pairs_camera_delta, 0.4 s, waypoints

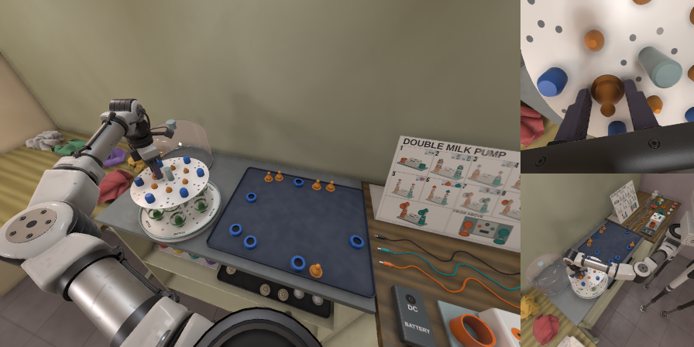R -367 -4 679, 0 75 66, 68 48 -55, 39. Base. Camera 626, 0 -75 -66

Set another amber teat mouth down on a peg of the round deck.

position x=+4 y=-34 z=-27 rotation rx=+0.0 ry=+0.0 rz=+0.0 | base forward=+0 left=+0 turn_left=+0.0
